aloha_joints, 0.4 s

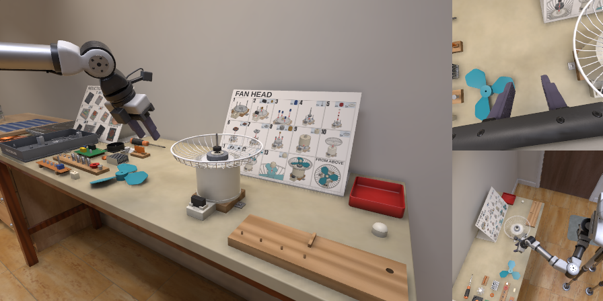R joints -86 97 90 114 101 62 -38, 748 222 972, 50 4 -86, 8 -100 0, 45. Torso joints 654. Base. Camera 314 -320 1140, 79 52 -32, 54 -84 -3
[-1.494, 1.699, 1.572, 1.990, 1.766, 1.081, -0.662, 0.41, 0.654, 0.000, 0.000, 0.000]

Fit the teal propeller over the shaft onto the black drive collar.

[-1.589, 1.642, 1.616, 1.848, 1.736, 1.025, -0.443, 0.41, 0.654, 0.000, 0.000, 0.000]
